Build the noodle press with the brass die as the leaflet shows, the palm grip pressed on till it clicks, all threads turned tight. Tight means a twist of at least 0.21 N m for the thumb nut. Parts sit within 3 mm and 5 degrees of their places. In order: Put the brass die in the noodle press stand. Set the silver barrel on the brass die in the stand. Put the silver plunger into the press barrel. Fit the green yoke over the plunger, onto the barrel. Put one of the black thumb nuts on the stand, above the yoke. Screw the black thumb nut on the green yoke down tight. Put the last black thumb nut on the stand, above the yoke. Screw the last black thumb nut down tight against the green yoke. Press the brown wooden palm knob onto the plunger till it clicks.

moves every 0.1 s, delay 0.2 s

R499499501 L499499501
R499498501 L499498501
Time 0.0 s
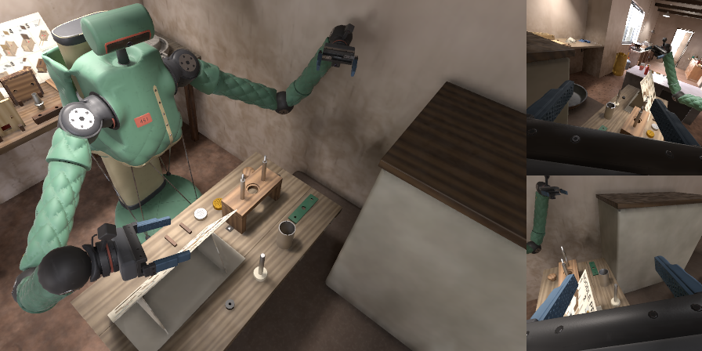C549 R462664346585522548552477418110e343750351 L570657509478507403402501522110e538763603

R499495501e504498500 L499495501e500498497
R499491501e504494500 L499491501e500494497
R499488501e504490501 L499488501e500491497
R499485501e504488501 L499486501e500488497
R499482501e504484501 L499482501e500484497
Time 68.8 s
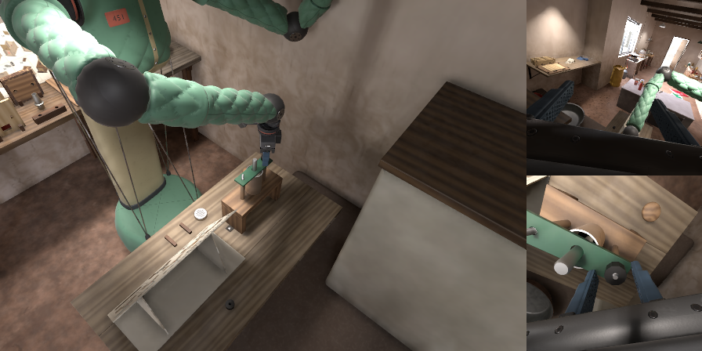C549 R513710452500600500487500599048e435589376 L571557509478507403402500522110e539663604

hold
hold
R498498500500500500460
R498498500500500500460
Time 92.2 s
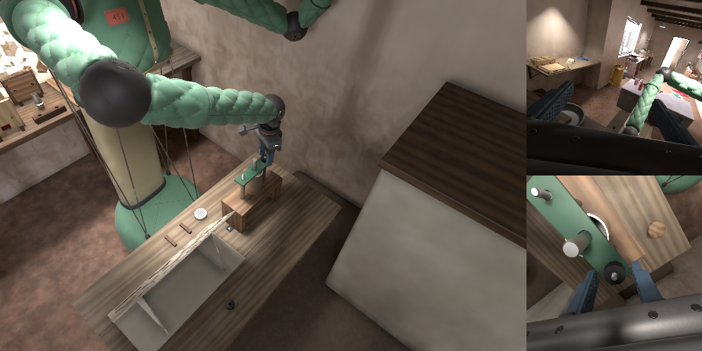C549 R513711452499600500457500590048e436590376 L571557509478507403402500522110e538662604

R499499500500500500472
hold
hold
R499499500500512500500
R499499500500534500500
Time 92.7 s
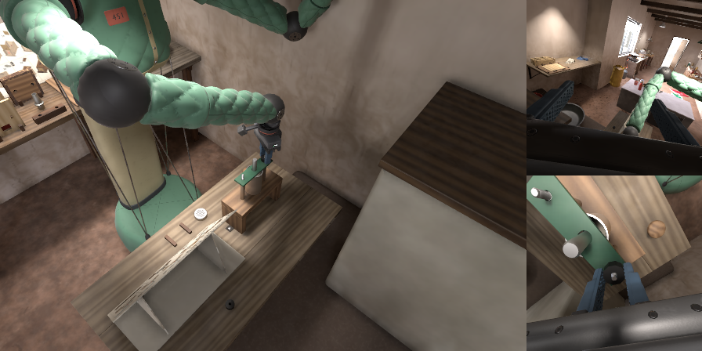C549 R513711452500600500457500590028e435590376 L571557509478507403402501522110e538662604

R499499500500550500500e504506503
R499499500500556500500
R499499500500555500500e504506503
R499499500500556500500
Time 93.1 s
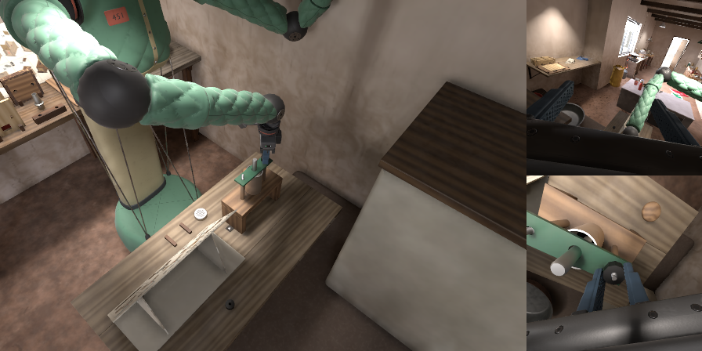C549 R513711452499600500506500600028e435590376 L571557509478507403402500522110e538662604

R499499500499556500500e504506503
R499499500499556500500
R499499500499556500500e504505503
R499499500499556500500
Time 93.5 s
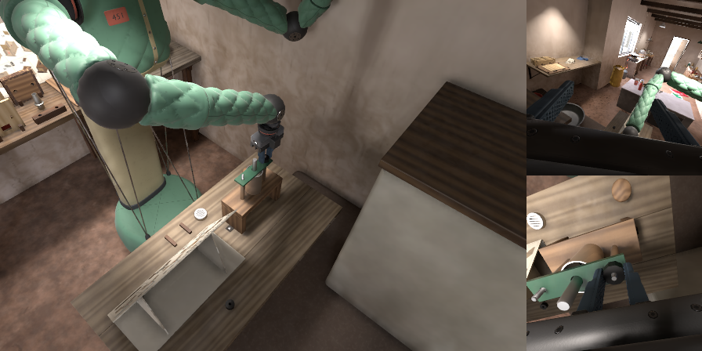C549 R513711452499600500576500565028e435590376 L571557509478507403402500522110e538662604

R499499500499555500500e505504504
R499499500499555500500
R499499500499557500500e505504504
R499499500499556500500
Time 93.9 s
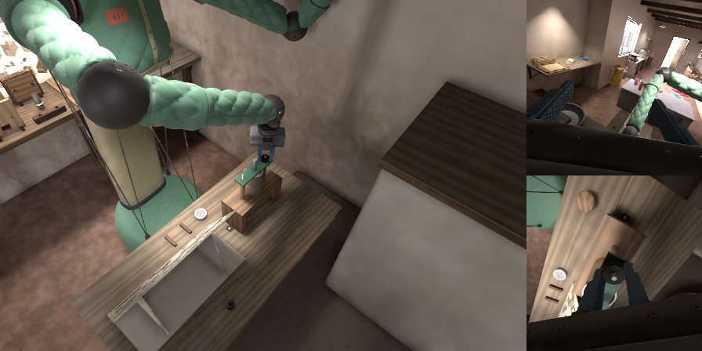C549 R513711452499600500600501491028e435591376 L571557509478507403402500522110e538662604

R499499500499556500500e505505504
R499499500499556500500
R499499500499556500500e504505503
R499499500499556500500
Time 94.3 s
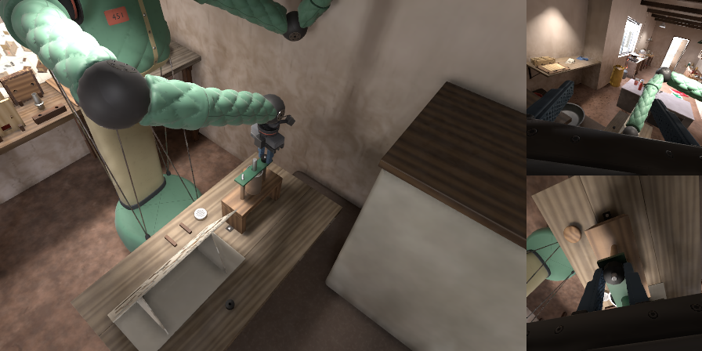C549 R513711452499600500562501422028e435591376 L571557509478507403402500522110e538662604

R499499500499556500500e504505503
R499499500499555500500
R499499500499556500500e505503505
R499499500499555500500
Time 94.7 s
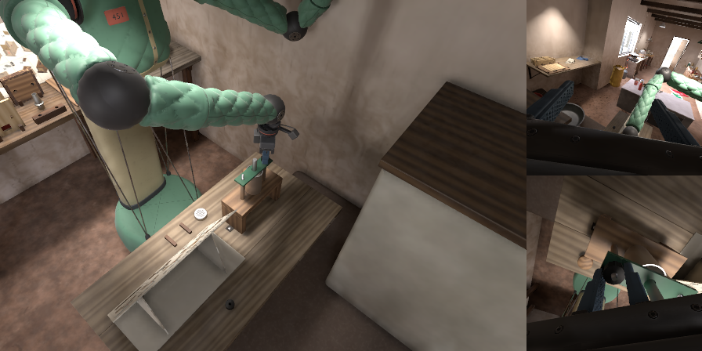C549 R513711452499600501487500401028e435591376 L571557509478507403402500522110e538662604

R499499500499556500500
R499499500498557500500
R499499500498556500500e506505504
R499499500499556500500e505502504
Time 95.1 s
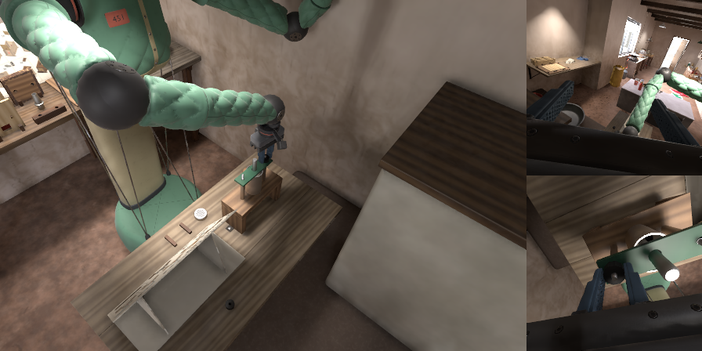C549 R513711452500600501420500440028e435591376 L571557509478507403402500522110e539662604

R499499500500545500500
R498499500500524500500
R499498500500509500500
hold
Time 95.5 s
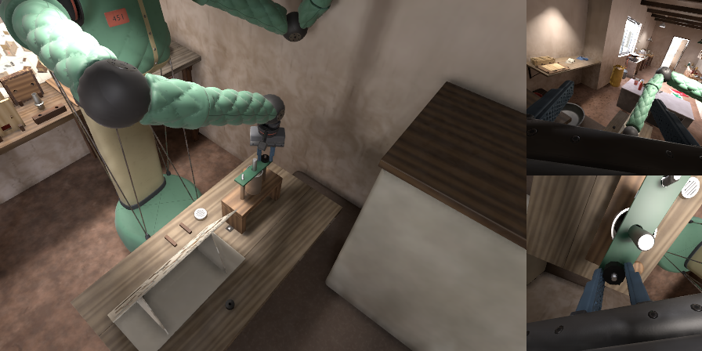C549 R513711452499600500400499502029e435590376 L571557509478507403402500522110e539663604

hold
R499498500500500500510
R499498500500500500509
hold
